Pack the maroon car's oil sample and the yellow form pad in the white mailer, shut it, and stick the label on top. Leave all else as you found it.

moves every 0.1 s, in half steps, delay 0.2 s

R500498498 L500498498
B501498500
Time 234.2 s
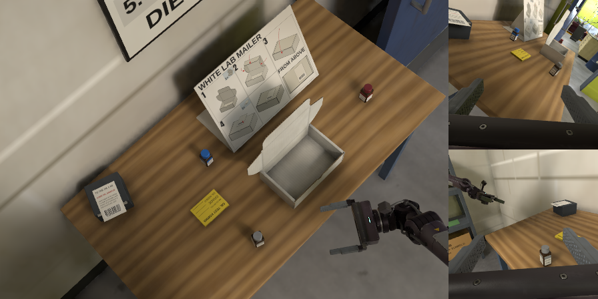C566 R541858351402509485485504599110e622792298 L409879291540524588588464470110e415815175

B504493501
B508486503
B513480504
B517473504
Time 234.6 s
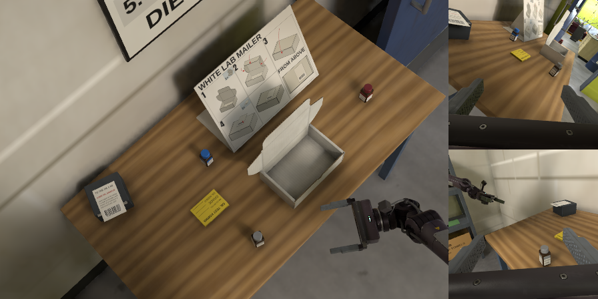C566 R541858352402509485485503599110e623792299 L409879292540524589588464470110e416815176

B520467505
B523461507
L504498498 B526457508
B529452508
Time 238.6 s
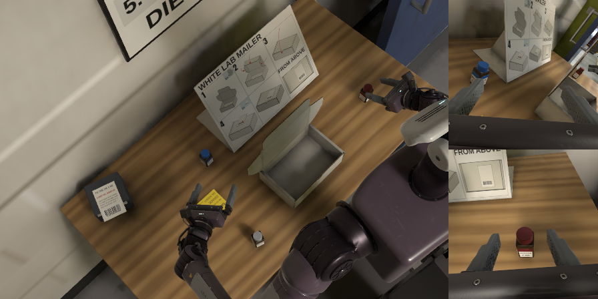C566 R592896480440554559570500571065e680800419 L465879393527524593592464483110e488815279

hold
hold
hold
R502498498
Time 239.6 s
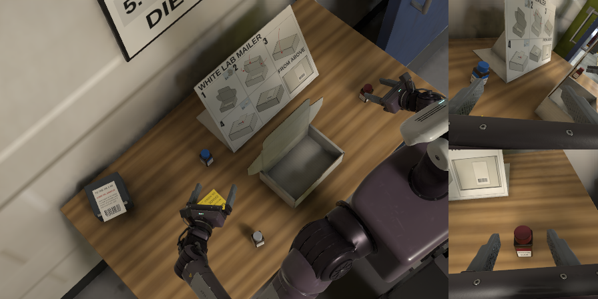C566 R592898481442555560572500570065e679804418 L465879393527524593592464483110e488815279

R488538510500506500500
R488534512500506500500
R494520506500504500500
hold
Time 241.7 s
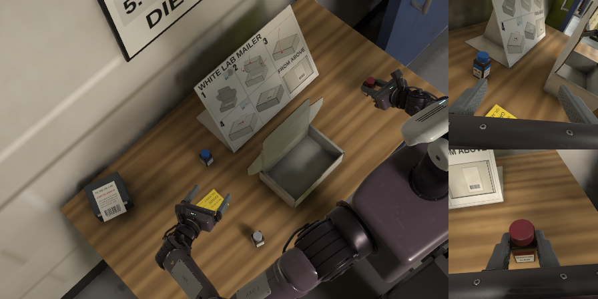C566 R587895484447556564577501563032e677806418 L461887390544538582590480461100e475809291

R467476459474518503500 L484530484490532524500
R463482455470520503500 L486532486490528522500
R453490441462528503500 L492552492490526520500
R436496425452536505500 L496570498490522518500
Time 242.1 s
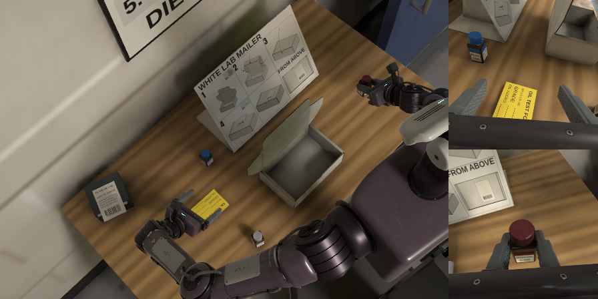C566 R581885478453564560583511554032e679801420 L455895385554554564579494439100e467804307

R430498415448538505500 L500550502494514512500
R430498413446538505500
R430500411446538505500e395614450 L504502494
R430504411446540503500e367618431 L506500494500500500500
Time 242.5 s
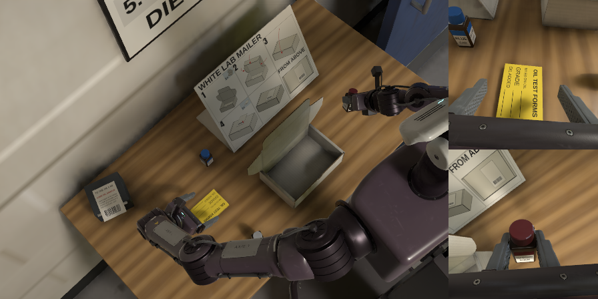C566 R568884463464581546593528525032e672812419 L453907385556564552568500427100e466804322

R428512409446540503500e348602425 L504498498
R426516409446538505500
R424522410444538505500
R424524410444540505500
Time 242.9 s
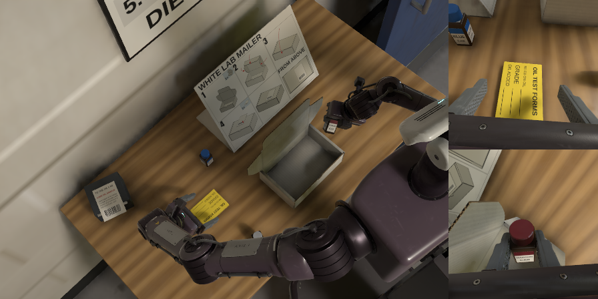C566 R552885444471593521593533484032e646834405 L453907384556565552568500427100e466804322

R424522408444538505500e412504486
R424520408446538505500e444494513
R426520411446540505500e462494517
R430518417448538505500e464498497
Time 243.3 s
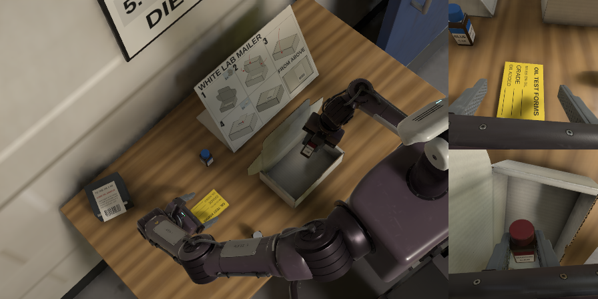C566 R535890424468594490581521446032e621841396 L453907385556565552568500427100e466804322

R455510447466524505500
hold
R502500498498502502500
hold
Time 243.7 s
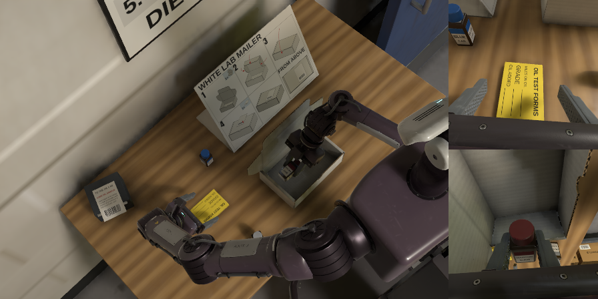C566 R520894408461586467564500423032e614840395 L453907385556565552568500427100e466804321

hold
hold
R502498500 L504496498
L506496498
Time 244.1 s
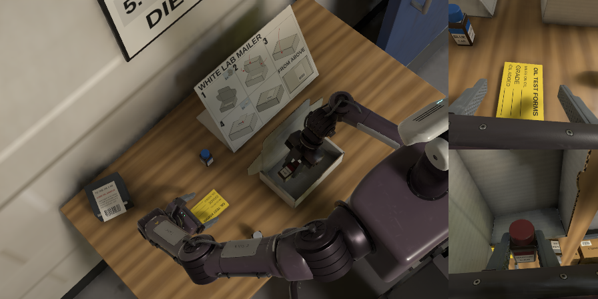C566 R520894408460585467564500423032e614840395 L453907385556565552568500427100e466804321

R504498500
L506496498
L504496498
hold
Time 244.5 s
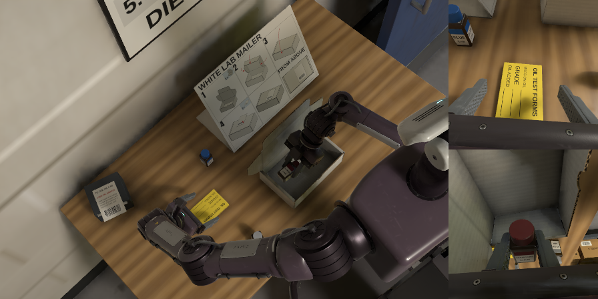C566 R520894408460585467564500423032e614840395 L454907384556565552568500427100e466804321

R502512500 L508504504
R504544500 L522522518e508512520
R506570500 L528534521e513518528
R508580500 L520526516e515518526
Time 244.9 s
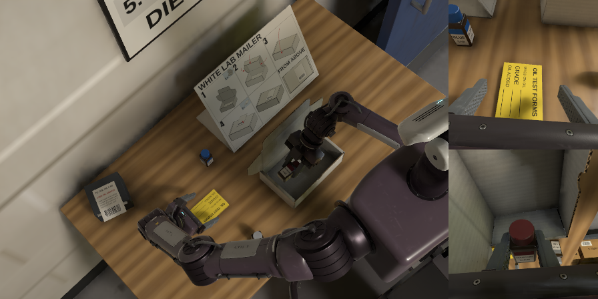C566 R520895408460585467564500423032e615840395 L454907385556565552568500427100e466804321

R508572500 L506518504e512516522
R506550500 L502514498
R502528498 L502512498
R502510500
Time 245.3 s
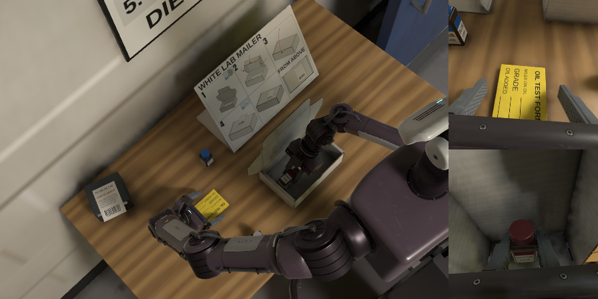C566 R521911408460585466564499423032e616840396 L457914388556565552568500427100e468807325

hold
hold
hold
hold
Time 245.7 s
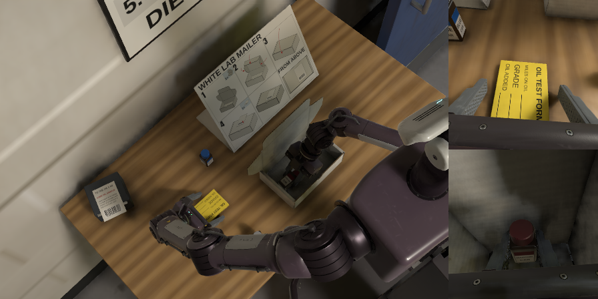C566 R521915408460585467564500423032e616840396 L457916388556565552568500427100e470809327

hold
R502498498
R502496496
hold
R502498498
hold
R502500500500500500518 L504498498500500500462
hold
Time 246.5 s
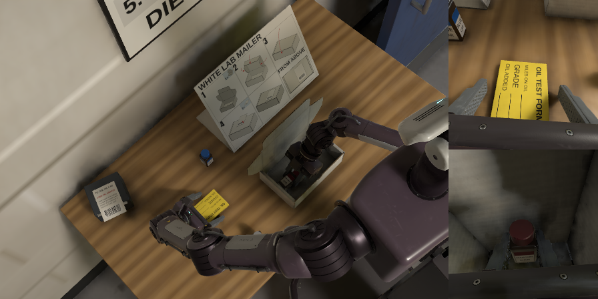C566 R521915408460585467564500423032e616840396 L457916388556565552568500427100e470809327

R502498500
L504496500
hold
hold
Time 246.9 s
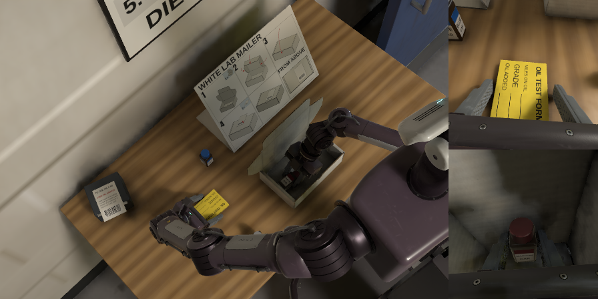C566 R521915408460585467564500423046e616840396 L457916388556565552568500427077e470809327

R504496500 L504494498
R508462504 L502462500
R516418510 L502418500e455430441
R526398517506490506500 L510394494e453410427
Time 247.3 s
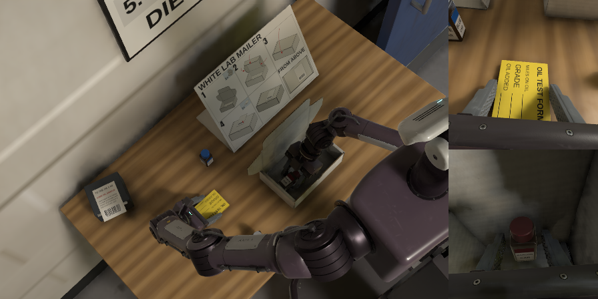C566 R521914408460585467564500423050e616840396 L457915388556565552568499427073e470809327

R538400523512476512500e521494538 L524396490
R551420533520456520500e548482577 L554420485500502500500
R559442541529438527500e570466603 L586450478498502502500
R565458545533428531500e582448606 L606476476498500502500
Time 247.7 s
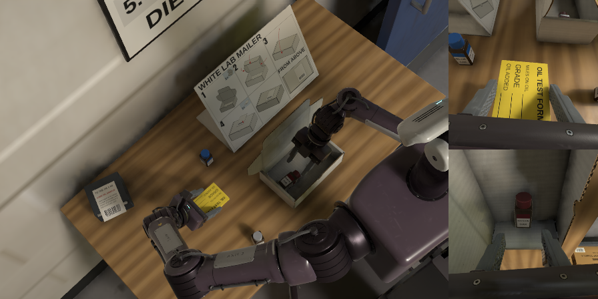C566 R527893412458585468572510432050e621840398 L460894387555565552568500427073e461792311

R567464543535426533500e584434600 L613492474
R565466541535426533500e580422592 L614498488498500502500
R565466541535424535500e572418577 L612500508
R561466545535424535500e559432549 L607500532498498502500
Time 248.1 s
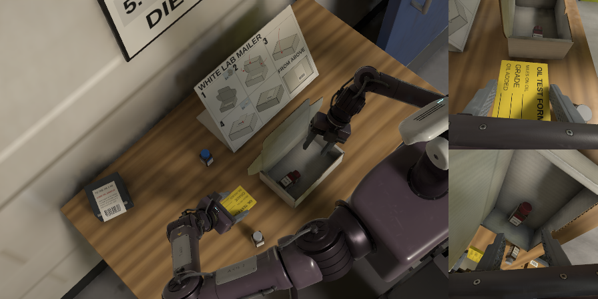C566 R541884422456583467590541484050e639830420 L483890381554567551568500427073e461785297

R557470547535426535500e547448529 L599500554498498502500
R551474549537428535500 L589500568498500504500
R545474553537428537500 L584500578498500504500
R535476557537428537500 L582500580496498502500
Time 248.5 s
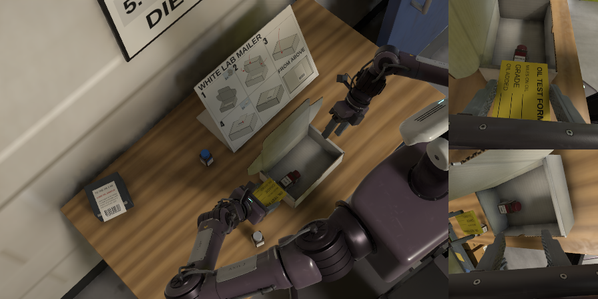C566 R553877432454581464568558545050e653814431 L506890390553569550569500427073e462789299

R527480561537428539500 L580500580496498502500
R515482562537428539500e487466530 L578500580498500504500
R503482562537430539500e473468535 L578500578498500504500
R491482560539430539500e459470539 L578500578498498504500
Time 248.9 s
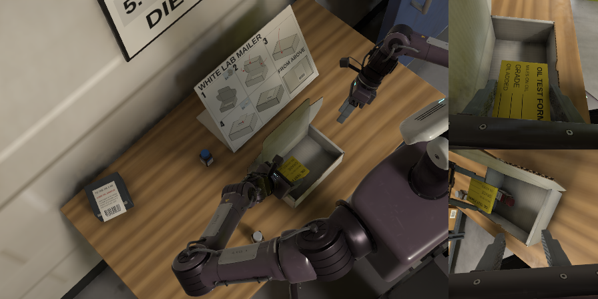C566 R560872445452578460514552584050e657806436 L523891408551571548569499428073e463799314

R481484558539428539500e447460545 L576498576
R473482559539428539500e433446551 L551498551500500502500
R471482559537432539500e425440550 L518498516
R479486538527454525500e445456531
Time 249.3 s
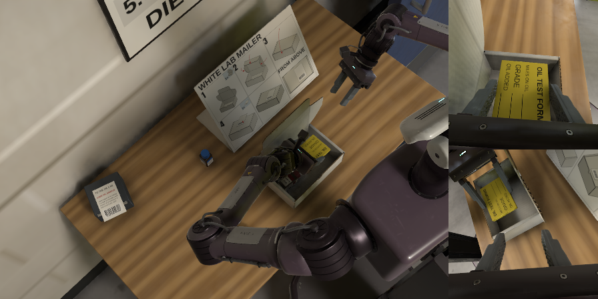C566 R558869459451575455454521586050e650798444 L540891426549573548570500428073e469807332

R492492512512482510500
hold
L504498498500500500500
L502498500
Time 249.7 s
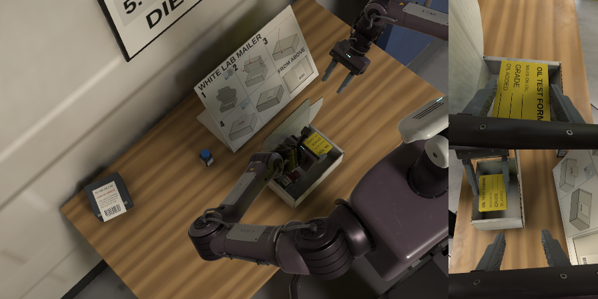C566 R554867467452574453430500571050e640789451 L541891426549573548570500428073e471808335

hold
hold
R496500494 L494500498
L494500496
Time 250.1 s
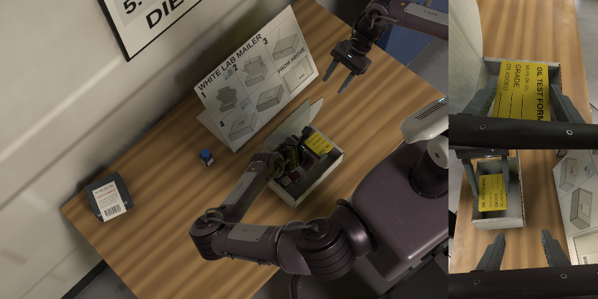C566 R555867467452574453430500572050e640789451 L541891427549573547570500428073e471808335

hold
hold
R488518484500500500480e482500504 L500536498
R475536472e476508502 L500574498
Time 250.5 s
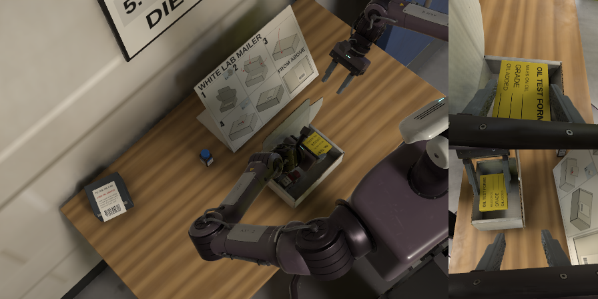C566 R554867466452574453430500572050e640789451 L540891427549573548570500428073e471808335

R469542469 L500586498500498500500
R469542471 L500580498
R469542471 L500558496
R473538471500498500500 L500534496
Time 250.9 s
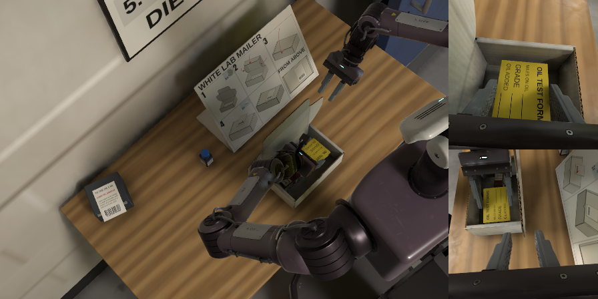C566 R549875461452574453430500572030e637791451 L540907427549573547570500429073e475813337

R486522480 L500514496
R496506492
L500498498
hold
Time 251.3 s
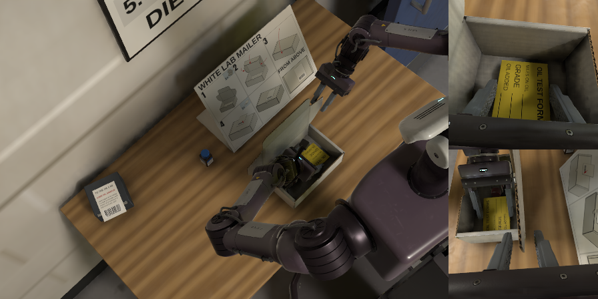C566 R544882457453574452429500571030e632795450 L540914427548573548570500429073e479817339

hold
hold
hold
R502496496 L502500496
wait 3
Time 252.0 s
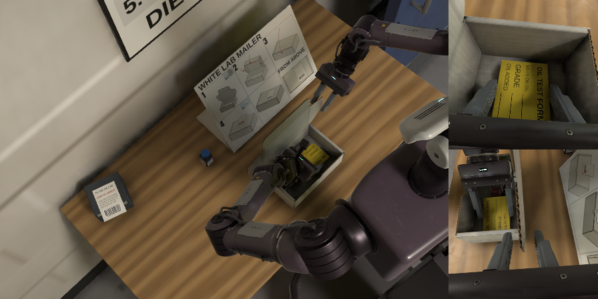C566 R544882457453574453429500571030e632795450 L541914427548573548570500429073e479817339

L500498498500500500515
hold
hold
hold
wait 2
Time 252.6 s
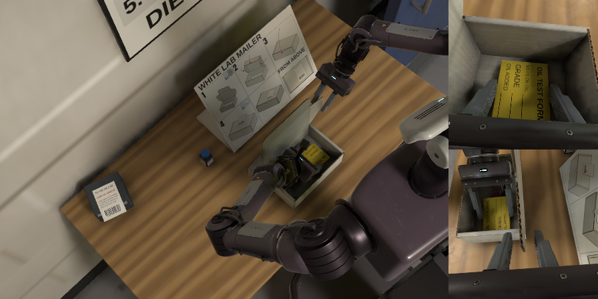C566 R544882457453574453429500571030e632795450 L541914427548573548570500429073e479817339

L492478490
L477442474
L463418463
L457414455
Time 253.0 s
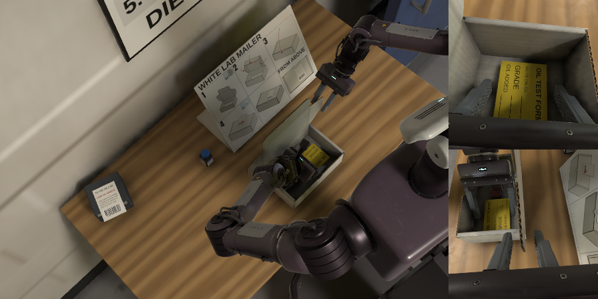C566 R544882457453574453429500571030e632795450 L540912426548574548570500429088e478816338

L451422447
L441432439
L435440433
L433444429
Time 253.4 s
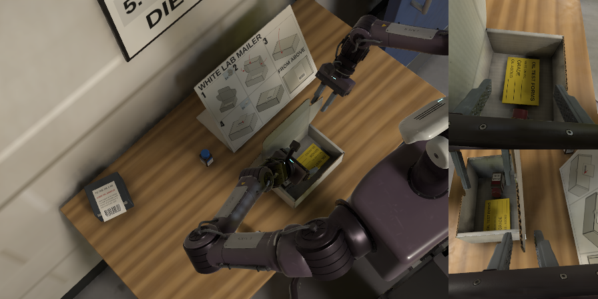C566 R544882457453574453429500571030e632795450 L531894417548573548571500429088e467805325

L431446427
L431448427498500500500
L431448429
L431446431
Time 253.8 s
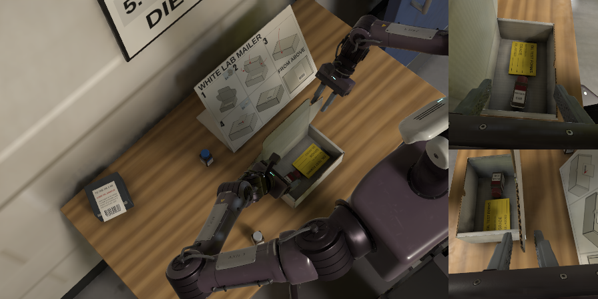C566 R544882457453574453429500571030e632795450 L515882402548573548570500429088e461791307

L425452456500502500500
L414464494
L421486530
L441508557
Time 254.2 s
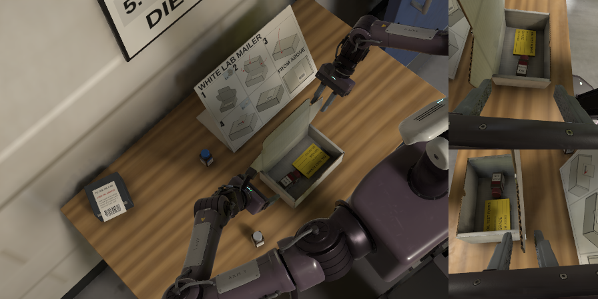C566 R544882457453574453429500571030e632795450 L499870388548574547570500429088e462779291

L475526563
L509540548
L529546531
L535546527
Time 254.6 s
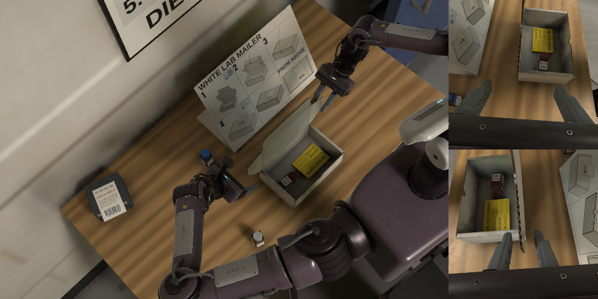C566 R544882457453574453429500571030e632795450 L486871398548574547570499429088e460782299

L526536521
L514518510
hold
hold
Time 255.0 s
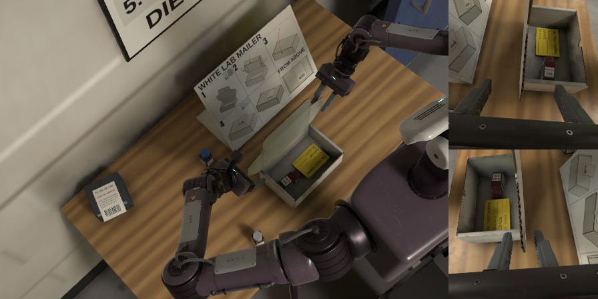C566 R544882457453574453430500571030e633795450 L492881405548574547570499429088e460789308

hold
hold
hold
L504498498
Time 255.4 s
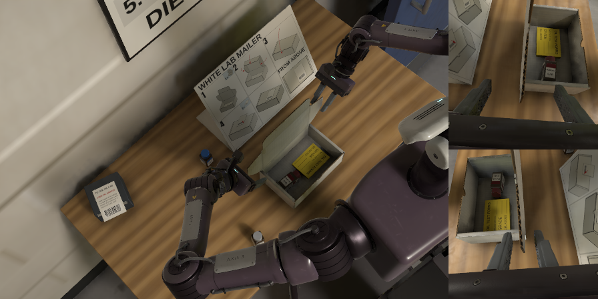C566 R544882457453574453429500571030e632795450 L492882405548574547570500429088e460789308

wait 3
R502498498500500500470 L502498498500500502460
L502498498500500502460
L502498498500500500460
hold
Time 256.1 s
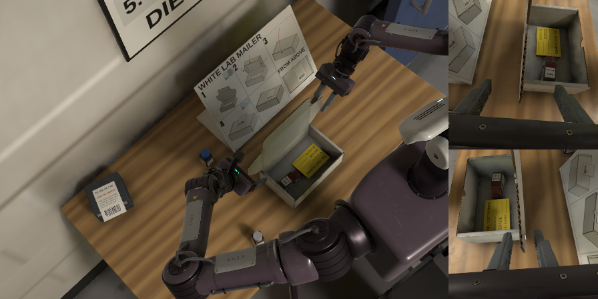C566 R544882457453574453429500571030e632795450 L493882405548574547570500429088e460789308

L502498500500500500460
L502498500500500500460
L502498500500500500460
L502500498500500500460
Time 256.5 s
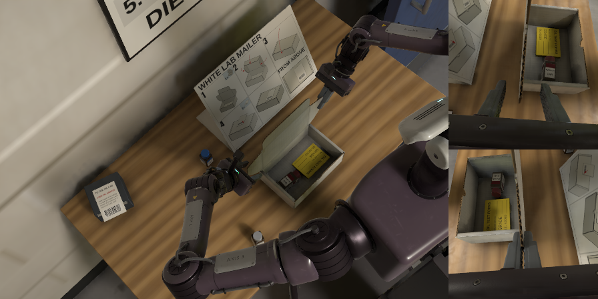C566 R544882457453574453429500571002e632795450 L493882405548574547570500429048e460789308

L502500498500500500462
hold
hold
hold
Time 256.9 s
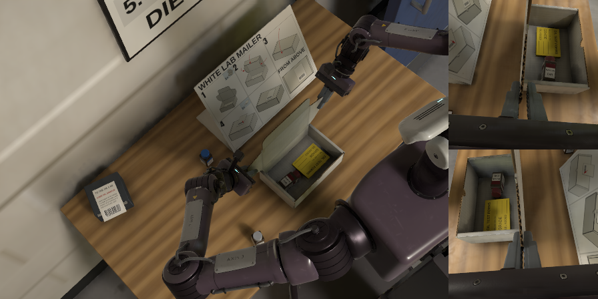C566 R544882457453574453429500571002e632795450 L493882405548574547570500429006e460789308

L502498498
hold
R504500494502514500500 L504498496500488500500
R510500486502534502500 L512498492502468502500
R516502478502548504500 L518500490504454502500
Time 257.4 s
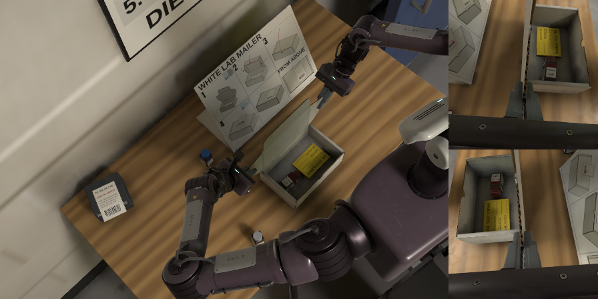C566 R544882457453574452429500571002e632795450 L493882405548574547570500429002e460789308

R516502476502554504500 L522500490504448502500
R512502476502554506500 L522500492504446502500
R508502476502554506500 L522500494506446502500e508510486
R506504476502554508500 L524502496508448502500
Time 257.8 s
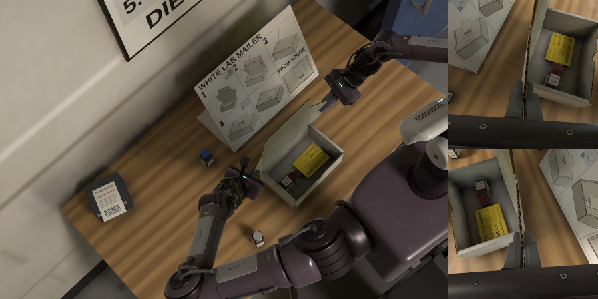C566 R547882454439574472456498590002e651798444 L495882403530574560588502453002e462789299

R506504476504552510500 L526502497510448502500
R505504472504552512500 L528504495512448502500
R503504472502552512500 L528504497512448502500
R501506474502552514500 L528502499514450502500
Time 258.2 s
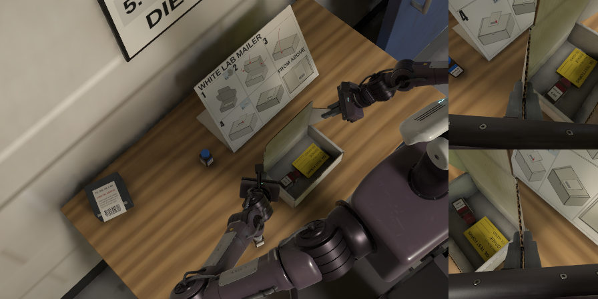C566 R548882449429571501496494600002e664799436 L499882402501571571600506493002e464793296

R497506474502550514500 L526504501514450502500
R498506476502548514500 L526506503514452500500
R498506478500546514500 L524506504514454500500
R498508478502542516500 L522506504516458500500
